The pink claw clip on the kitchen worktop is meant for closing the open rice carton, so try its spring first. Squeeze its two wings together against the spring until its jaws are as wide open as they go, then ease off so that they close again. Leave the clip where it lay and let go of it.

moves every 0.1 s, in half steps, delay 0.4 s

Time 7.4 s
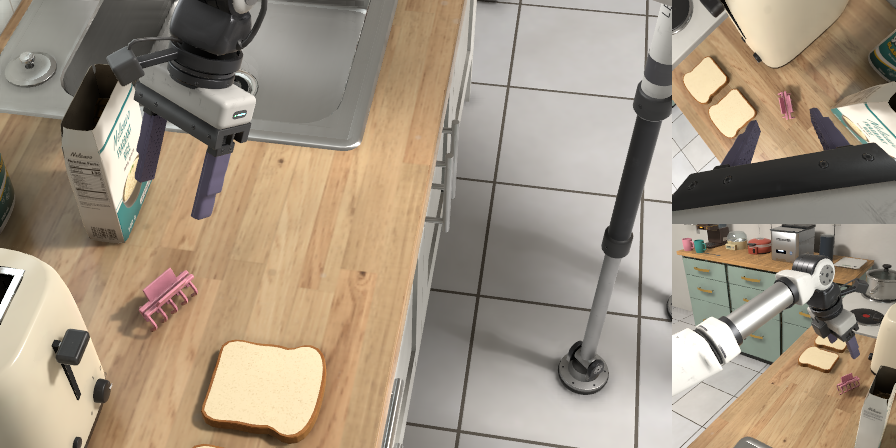C549 R453705438470589466425500566071e520678529

hold
hold
hold
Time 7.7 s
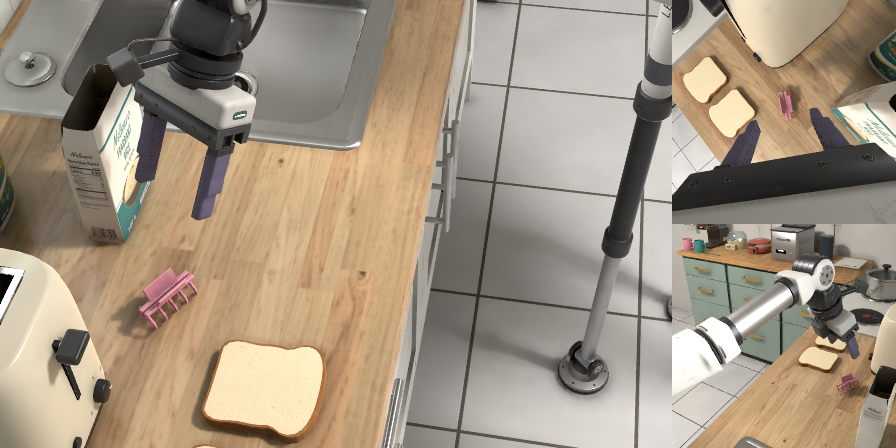C549 R453705438470589466425500566071e520678529

done
